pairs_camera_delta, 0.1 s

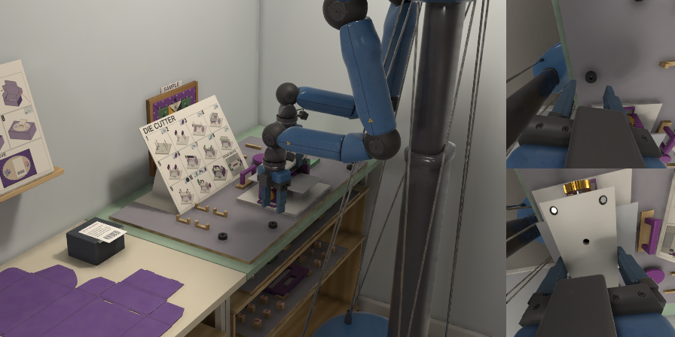R 107 -30 2251, -1 92 40, -86 -21 47, 87. L 61 112 2058, -1 92 39, -69 -29 66, 51. Base. Camera 1001, 1 -92 -39

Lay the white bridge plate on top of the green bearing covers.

R: position x=+0 y=+4 z=+2 grip=-10 | L: position x=+0 y=+0 z=+0 | base forward=+0 left=+0 turn_left=+0.0
